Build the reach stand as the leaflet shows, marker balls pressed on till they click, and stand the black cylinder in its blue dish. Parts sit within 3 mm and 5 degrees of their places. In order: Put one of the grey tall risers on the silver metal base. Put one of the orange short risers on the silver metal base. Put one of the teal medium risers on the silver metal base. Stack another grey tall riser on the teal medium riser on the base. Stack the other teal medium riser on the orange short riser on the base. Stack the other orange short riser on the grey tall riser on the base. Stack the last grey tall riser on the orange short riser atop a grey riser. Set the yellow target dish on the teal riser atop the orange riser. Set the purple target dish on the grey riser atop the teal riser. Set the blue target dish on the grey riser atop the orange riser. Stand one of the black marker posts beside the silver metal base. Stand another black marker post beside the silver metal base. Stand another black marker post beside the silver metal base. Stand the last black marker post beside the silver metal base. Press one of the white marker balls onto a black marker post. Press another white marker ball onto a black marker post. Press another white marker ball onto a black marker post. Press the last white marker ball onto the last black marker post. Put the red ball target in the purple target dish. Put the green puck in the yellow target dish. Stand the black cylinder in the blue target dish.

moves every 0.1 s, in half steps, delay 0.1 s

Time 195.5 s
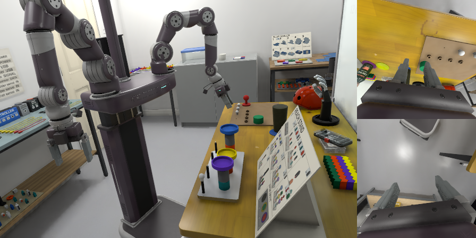C522 R398599430500600500600500500094e402474447 L560624581537592486533501594040e534501585

L548508605
L546514604
L545524602
L541540592
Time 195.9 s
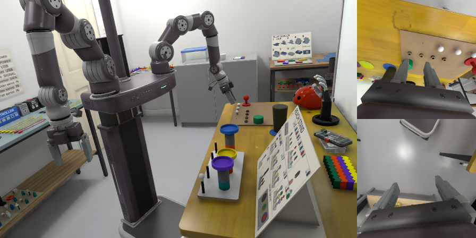C522 R398599430500600500600500500094e402474447 L570627603537592486533501594040e535505602

L536552580
L529552560502498499500
L520542541
L512526524
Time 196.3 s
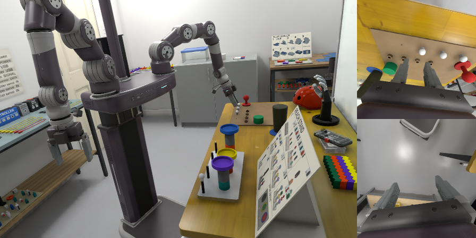C522 R398599430500600500600500500094e402474447 L577638618536592486532501595040e537517613

L507514512
L505506505
L503500503
hold
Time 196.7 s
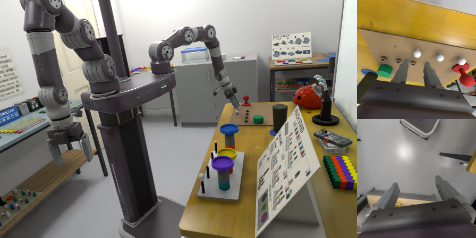C522 R398599430500600500600500500094e402474447 L578641620537592487532500595040e538522615

hold
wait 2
L499498498
hold
L499500498
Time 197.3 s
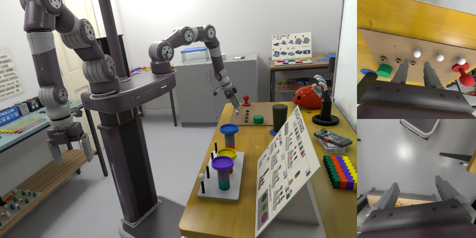C522 R398599430500600500600500500094e402474447 L578641620537592487532500595040e538522615

hold
hold
hold
L498514499
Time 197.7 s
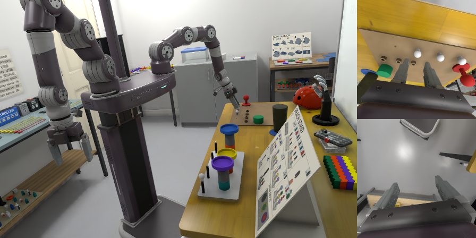C522 R398599430500600500600500500094e402474447 L578641620537592487532500595040e538522614

L498530499
L500538500
L500538500
L500528500
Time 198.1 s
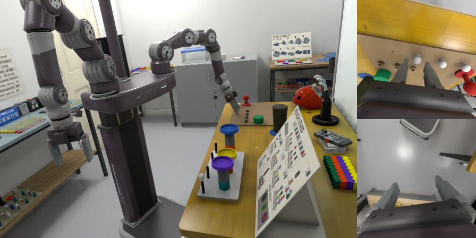C522 R398599430500600500600500500094e402474447 L578648620537592487532500595040e538528615

L500516500
L500506500
hold
hold
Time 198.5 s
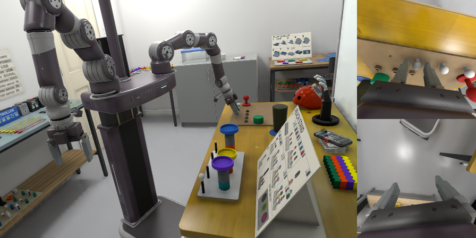C522 R398599430500600500600500500094e402474447 L578652620537592487532500595040e539532615

L498500499500500500460
hold
hold
hold
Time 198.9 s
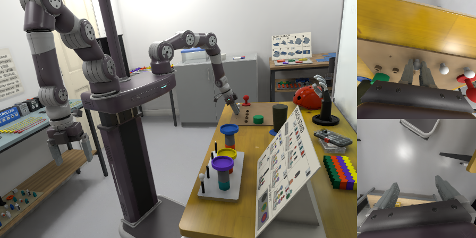C522 R398599430500600500600500500094e402474447 L578652620537592487532500595020e538533615

L498494499
L496478493
L491464481
L479466449
L467476416
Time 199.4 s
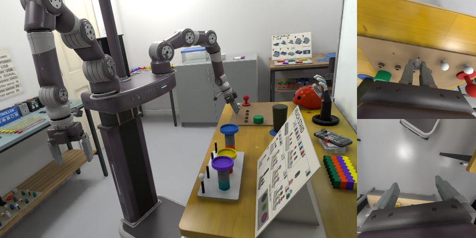C522 R398599430500600500600500500094e402474447 L577648618537592488532500595020e538528614

L461484402
L457486401
L457486401
L457486401
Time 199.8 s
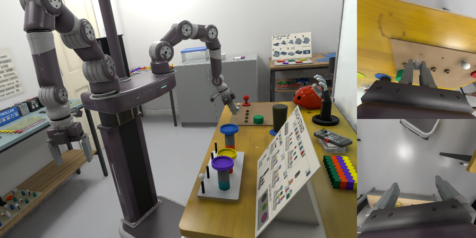C522 R398599430500600500600500500094e402474447 L569644598537592488532499595020e539521601

L457486401
L459484400
L459484400
L457486401
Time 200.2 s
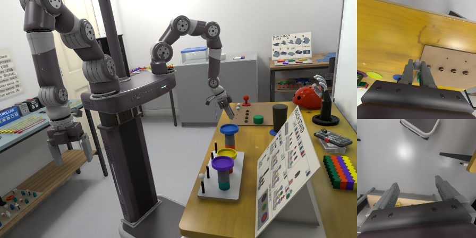C522 R398599430500600500600500500094e402474447 L560640576537592488532499595020e540517584

L457486401
L459486400
L459486400
L459484400
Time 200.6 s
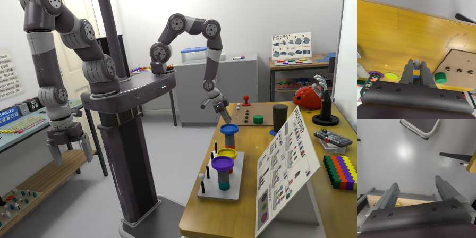C522 R398599430500600500600500500094e402474447 L550637555537592489532499595020e538515560

L457484399
L457484399
L457486401
L457486399
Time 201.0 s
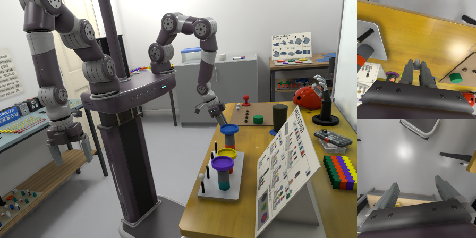C522 R398599429500600500600500500094e402474447 L541634533537592489532498595020e527512535

L459484400
L459484400
L459484400
L459484401
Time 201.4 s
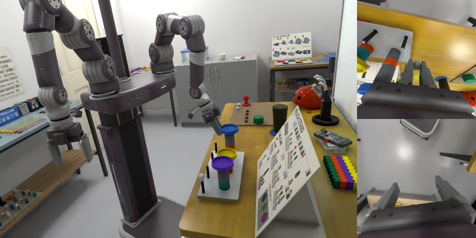C522 R398600429500600500600500500094e402474447 L532631511538592489532498595020e511508517

L459484400
L457484401
L457484401
L459484401
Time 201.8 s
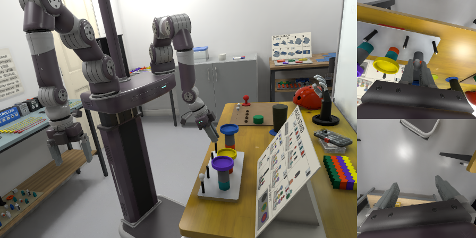C522 R398600429500600500600500500094e402474447 L523627489538592489532498595020e497505506

L459484401498500501500
L460488406
L465506424
L476522444
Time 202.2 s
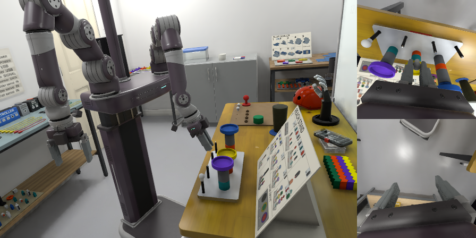C522 R398600429500600500600500500094e402474447 L514625467538592489532499595020e488506497

L488524468
L495520486
L499512498498500501500
hold
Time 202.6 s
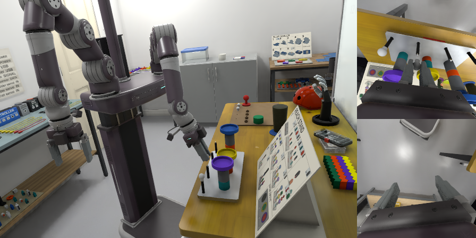C522 R398600429500600500600500500094e402474447 L510630458537592489532499595020e485513494

hold
hold
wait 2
L501498504
L500498506
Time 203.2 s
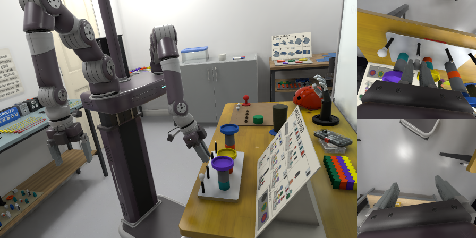C522 R398600429500600500600500500094e402474447 L510630458537592488532500595020e485513494

hold
hold
hold
L501510502496500501500
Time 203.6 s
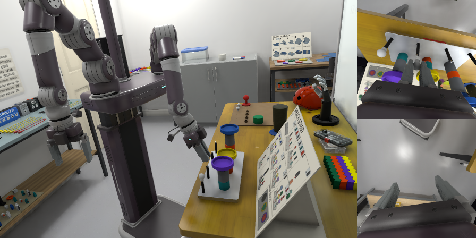C522 R398600429500600500600500500094e402474447 L510630459537592488532500595020e485513494

L501522502491500502500
L501524504
L499520504
L499518504
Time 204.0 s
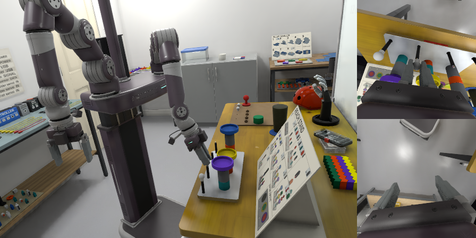C522 R398599429500600500600500500094e402474447 L511635459536592485532503595020e486517494

L499514502
L498514506
L500512506
L501504504
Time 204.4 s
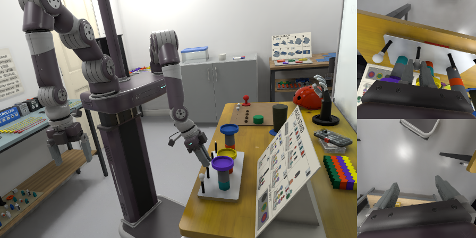C522 R397599430500600500600500500094e402474447 L510636459537592484532504595020e486518493

L501494504499500502500
L501488504
L501482502
hold
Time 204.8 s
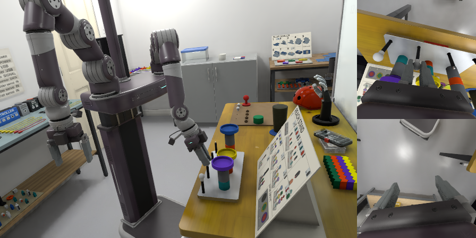C522 R398600429500600500600500500094e402474447 L511635459536592484532504595020e486517494

L499494504
hold
hold
L499504502
L499510504
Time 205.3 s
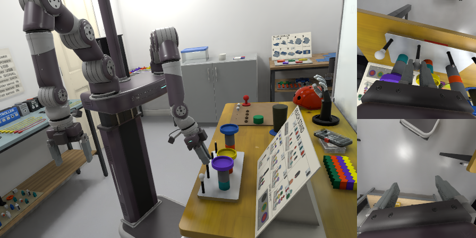C522 R398600429500600500600500500094e402474447 L511634459536592484532504595020e486516494

L499510504
L499508502
hold
hold
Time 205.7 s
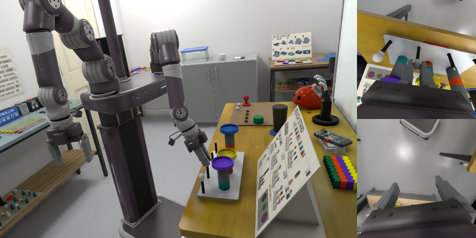C522 R398600429500600500600500500094e402474447 L511636459536592484532504595020e486518494

hold
L501500502500500500520
hold
hold
